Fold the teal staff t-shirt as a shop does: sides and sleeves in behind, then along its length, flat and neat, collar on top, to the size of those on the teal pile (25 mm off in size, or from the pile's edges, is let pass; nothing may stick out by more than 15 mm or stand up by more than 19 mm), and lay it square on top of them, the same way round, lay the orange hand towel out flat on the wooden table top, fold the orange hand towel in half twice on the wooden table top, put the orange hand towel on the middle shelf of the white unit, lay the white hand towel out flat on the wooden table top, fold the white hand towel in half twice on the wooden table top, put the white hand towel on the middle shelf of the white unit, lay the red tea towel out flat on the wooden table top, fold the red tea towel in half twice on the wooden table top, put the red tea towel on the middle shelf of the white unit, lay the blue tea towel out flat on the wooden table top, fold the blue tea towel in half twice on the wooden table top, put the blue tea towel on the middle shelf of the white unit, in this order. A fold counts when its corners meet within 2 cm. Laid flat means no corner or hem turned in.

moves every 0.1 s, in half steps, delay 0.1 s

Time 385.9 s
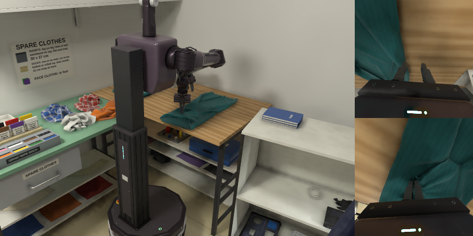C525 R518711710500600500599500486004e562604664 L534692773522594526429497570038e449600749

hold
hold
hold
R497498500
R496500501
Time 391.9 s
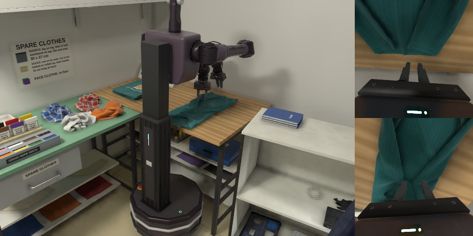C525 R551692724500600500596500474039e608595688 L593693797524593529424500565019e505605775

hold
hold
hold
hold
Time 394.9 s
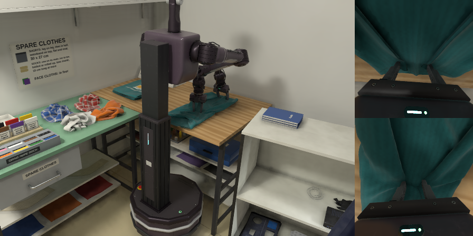C525 R545713721500600500594500466042e602609691 L600713787526591531424500564072e514617763

L510500515
L510500515
L509500513
L506500510
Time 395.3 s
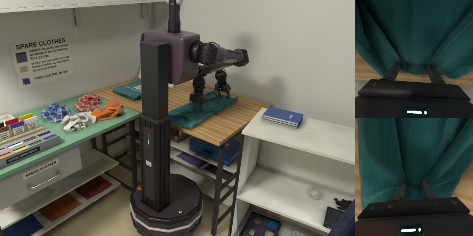C525 R545713721500600500594500466042e602609691 L603713790526591531424500565072e517618759

L504500507
L500500506
hold
hold
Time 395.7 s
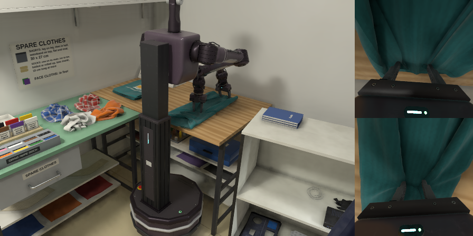C525 R545713721500600500594500466042e602609691 L604713791526591531424500565072e519618757

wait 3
L497500503
L500500506501498499500
L504500507504498496500
L505500509506500495500
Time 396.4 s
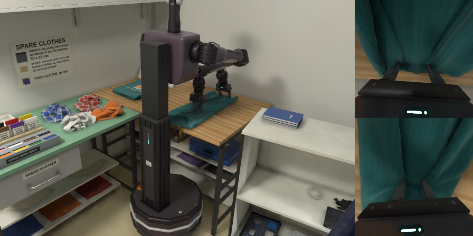C525 R545713721500600500594500466042e602609691 L605713792527591532423500564072e519618756

L504500510504500496500
L504500510504500496500
L504500510504500496500
L501500507
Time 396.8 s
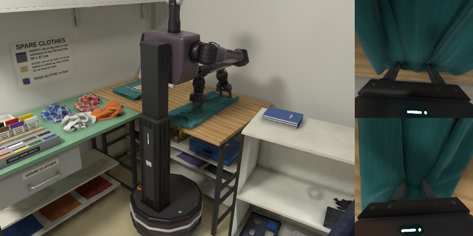C525 R545713721500600500594500466042e602609691 L607713794530589535423500564072e520619755

L498500504501500499500
hold
L496500501501500499500
L496500501
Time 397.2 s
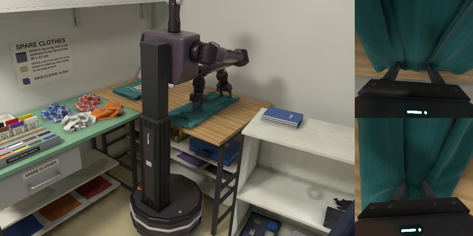C525 R545713721500600500594500466042e602609691 L607713794530588536423500564072e519619755

hold
hold
R499494499 L496492501
R500486497 L494484500
R500474497 L492474499e499482517
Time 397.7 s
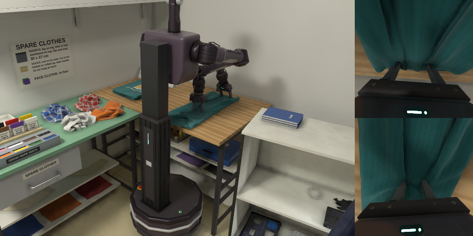C525 R545712721500600500594500466042e603608691 L607712795530588536423500564072e518618757

R497464497500500500503 L490468495
R497464497 L489466494500502500500
R501468499501496499506 L488468492500506500500
R512470505506484500500 L485470495499518501500
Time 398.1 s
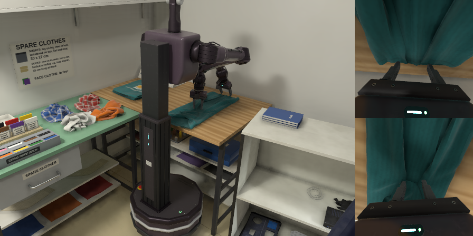C525 R545705720500600501595500468042e604604691 L606705794531588535425500566072e515613764

R526472511508474501510 L480472499497530503500
R541472519508472501500 L473474500498534504500
R554474527510470502503e534460460 L469472498498536504503
R566476532511470501500 L465474499497536503500
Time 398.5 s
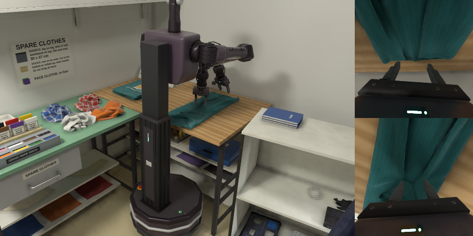C525 R554699725498600507599503488055e611597684 L600699794536590526443499582072e506607774

R572478535510470499504 L462478499497534503500
R573482537510470499500 L459482499498534504500
R571486538511470501503 L460486498498536504500
R564492536510472502500e516484467 L462492496497536503500e469482519
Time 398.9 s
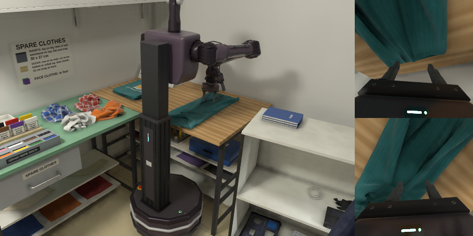C525 R568695732496599514600503509062e616591674 L593695794539591516464499593075e496602781

R556496533510474502504e508488476 L461496495498536504500e478482514
R552498534510476502500e505494485 L461498495498534504500e478486511
R552500534508478501504 L461500492500534503503
R552500534508478501500 L458500489500536503500
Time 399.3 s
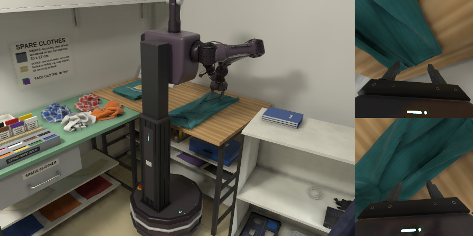C525 R583695741491598520595503530070e618589669 L584695793539592503494499600075e489598785

R550500536510478502504 L458500489501536504500
R547502535510480502500 L457502488501534504500
R549504534510480502504 L457504485498534504504
R549504537510478502500e493504517 L456506483498536504500
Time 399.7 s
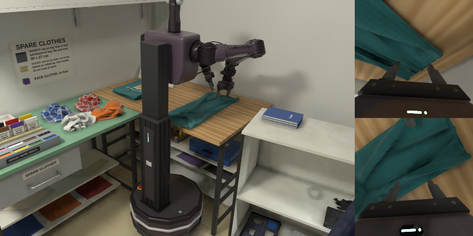C525 R594695749485596525589502546078e618590669 L575695790536593493521500598075e483595787

R546506537510478502500e493502522 L456506483501534504500
R537506529508484501500 L461506486501526504500
R526506520506490500500 L472506490500520503500
R512502511503494500500 L486502494
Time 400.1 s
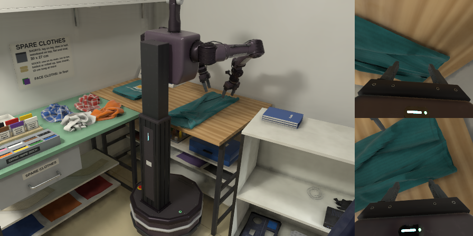C525 R603697756480594528582500557078e617591672 L567697787531594486541500591079e480593788

R503498503501498499503 L495498497
L497498497500500500500
L499498499
hold
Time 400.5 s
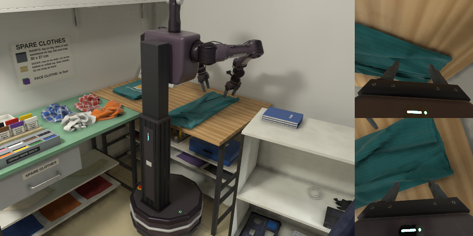C525 R603697757481594528582500558081e617591672 L567697787531594486542500591079e480593788

hold
hold
R488504495 L497504487
R476510492 L494508478
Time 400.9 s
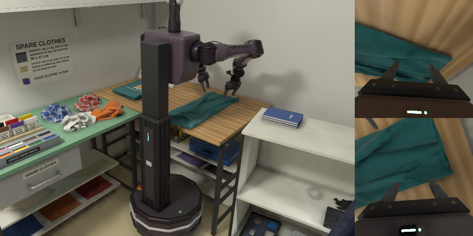C525 R601698757481594528582500558081e617591672 L566698786531594485542500591079e480593788

R467516490 L493514468e506506498
R461518489 L492520464e509508498
R466522492 L495522467
R473522497 L499522477
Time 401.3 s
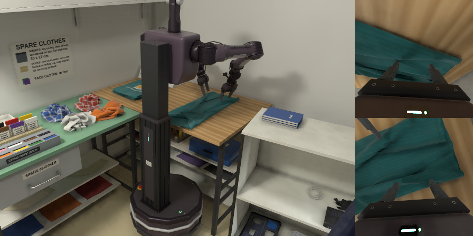C525 R594703755481594528582500557081e617594673 L565702779531594486542500591079e480595788

R484522500 L501522486
R490522504 L502522493
R494522502 L502522496
R493522501 L502520496
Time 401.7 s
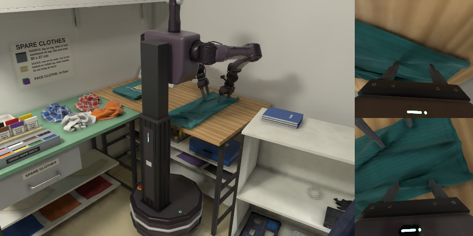C525 R593707756481594528582500558081e615597675 L566707778531594485542500591079e482598787

R494520500500500500497 L502520496
R496520501 L502520496
R497516500 L500516497
R499512499500500500496 L497512497
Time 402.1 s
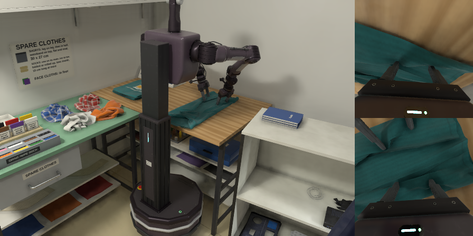C525 R592712756480594528582500558079e614600677 L567711777531594485542500591079e484601786

hold
R500502497500500500503
hold
hold
hold
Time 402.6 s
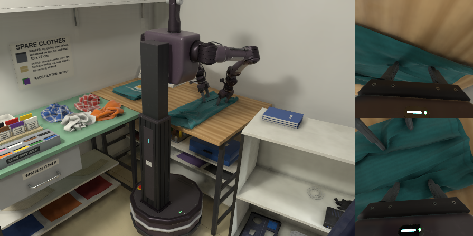C525 R592712756480594528582500558077e614601677 L566712777531594485542500591079e484602786

hold
R497500497
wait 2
R500494497 L500492500
R500484497 L500484500
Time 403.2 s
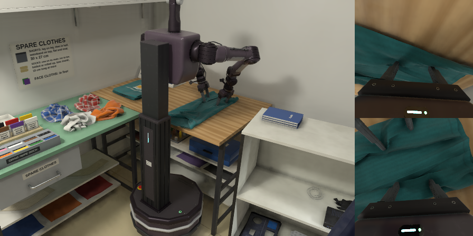C525 R592712756480594528582500558080e614601677 L566712777531594485542500591079e484601786

R499474499 L500474500
R501468501500500500490e500476503 L499468501500500500490
R505468503503502503500e504482496 L502468506496498496492e494486502
R512470508507504507479e506492486 L506470513493496493480
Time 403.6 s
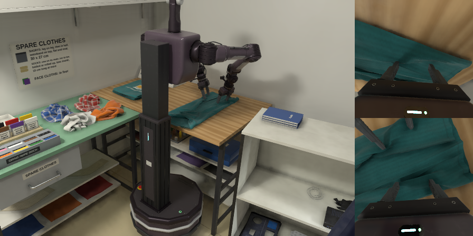C525 R593705757479593530582501557080e615597675 L567705779533593484541501591076e481598787

R523474517508506512500 L511474525492494491500
R535476525508506512468 L520476538491494490478
R545478532508506512500 L528480550488494489500
R551480540509506513487 L532480557488494489474
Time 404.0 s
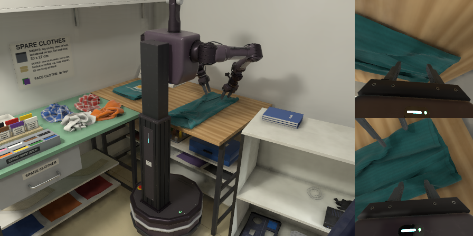C525 R602700764472589536585505553042e616597673 L572700788541589478537506593046e480598788

R546484537506506510500 L527484551492494491500
R535488528505504506500 L522488537495496494500
R516492512 L510494518497498497500
R503498500501502501500
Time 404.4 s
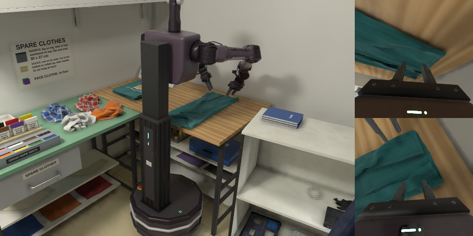C525 R608698769469586539586507551042e615599675 L576698796544586476535508593042e482600787

hold
hold
L499498499
hold
R499498499e497502508 Le506504498
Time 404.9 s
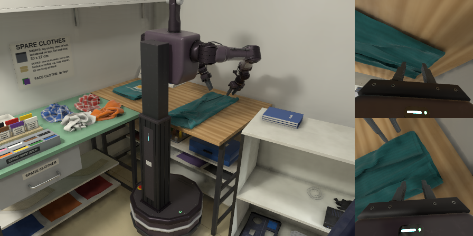C525 R608698769469586540586508551042e615599675 L576698795544586476535508593042e482600787

Re498506504 Le504506499
Re500512503 Le501508499
R499494499e500512500 L499494499e500512500
Re500514500 Le499516501
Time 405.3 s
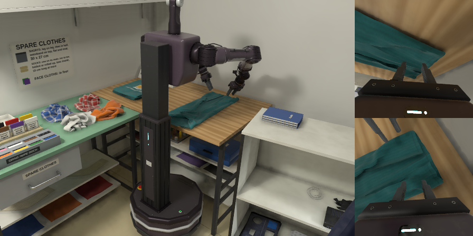C525 R608698769469586540586507551042e616600674 L576698795544586476535508593042e481601787

Re500518500 Le499518501
Re500520500 Le499518499
Re500520500 Le499518501
R500498497e501522499 Le497522500
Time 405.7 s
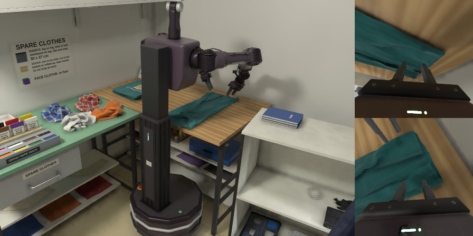C525 R608698769469586540586507550042e617604672 L576698795545586477535508593042e479605788

Re500524497 Le497524500
Re499524499 Le497524500
Re500524500 Le499522499
Re499522501 Le499522499
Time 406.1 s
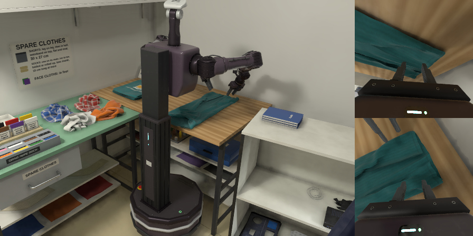C525 R608698769469586540586507551042e618608670 L576698795544586476535508593042e477609788

Re499522501 Le500522500
Re499522501 L499498499e501522499
R497500497e497520503 Le501520499
R497502497e497520503 L499500499e501518499
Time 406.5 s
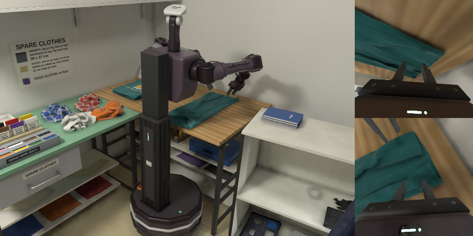C525 R608698769469586540586507550042e618613668 L576698795544586476535508593042e475614788

Re497516505 Le503514497
hold
Re498510507 L499500499e504510499
R499500499
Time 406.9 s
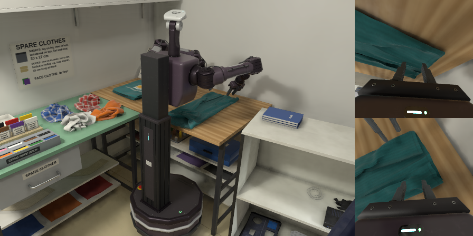C525 R608698769469586540586508551042e618615668 L576698795544586476535508593042e475616788

hold
hold
hold
R505502506 L504504504
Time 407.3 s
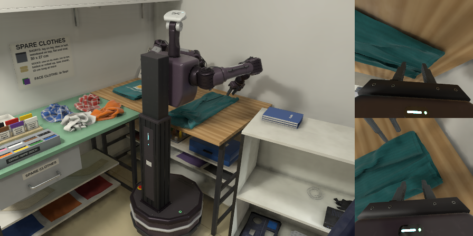C525 R608698769469586540586508551042e618615668 L576698796544586476535508593042e475616788

R513506515 L512506513
R518512524 L521512524
R525514531 L526514533
R528516534 L528516534
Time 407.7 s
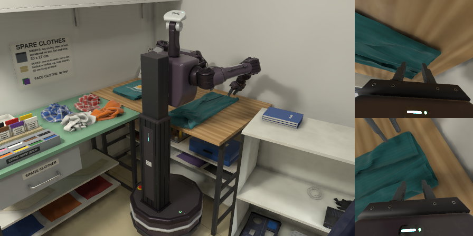C525 R614701775469586540586508551042e615617674 L582701802544586476535508593042e482618787

R529516533 L528516534
R529516533 L528514534
R528512531 L526514533
R523510525 L520512525
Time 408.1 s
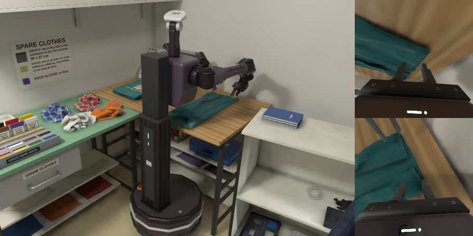C525 R620705783469586540586508551042e610621685 L588705810544586476535508593042e493622783

R515506516 L515508516
R504502507 L507502507501498499500
hold
hold
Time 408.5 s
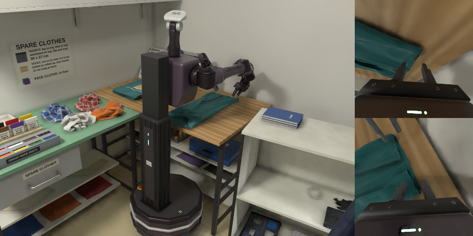C525 R622706785469586540586508551042e607623689 L590706811545586477534507594042e497624781

R499498496
hold
hold
hold
R498498494 L496500496
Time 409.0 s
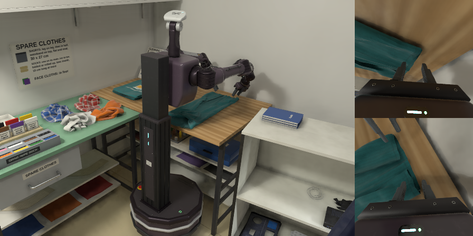C525 R622706785469586540586508551042e607623689 L590706812545586477534507594042e497624781

hold
hold
hold
R497506500 L500504497
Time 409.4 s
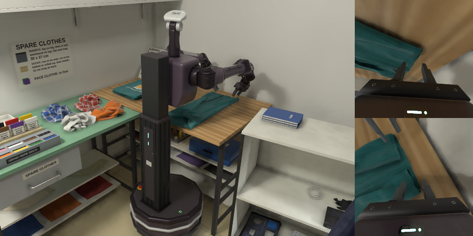C525 R622706785469586540586508551042e607623688 L590706811545586477534507594042e497624781

R499512501500500500503 L502510496500500500503
R500516503 L502516496
R498518504 L503518497
R497518503501500499500 L500518497501500499500
